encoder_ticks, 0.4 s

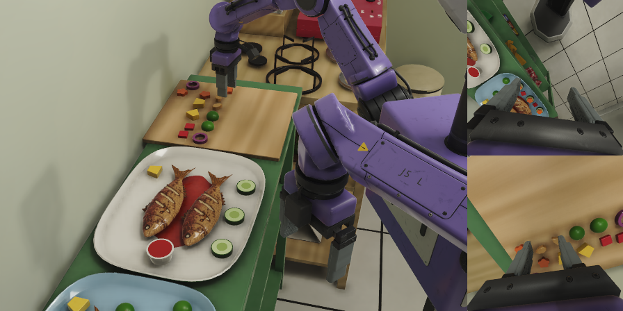R joints 156 31 -52 84 21 -68 -5, 337 -671 73, 1 0 -100, 60 80 1, 51. L joints 155 41 62 111 -4 -114 119, 370 140 266, 0 0 -100, -37 93 0, 94. Torso joints 770. Base. Camera 589 638 844, -16 -78 -61, -98 21 0
3825,2400,1454,3005,2290,1278,1995,51,3811,2512,2751,3315,2007,755,3400,94,770,0,0,2048

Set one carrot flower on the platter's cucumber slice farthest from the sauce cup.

3766,2536,1457,2800,2298,1195,1988,51,3811,2513,2751,3315,2007,754,3399,94,770,0,0,2048
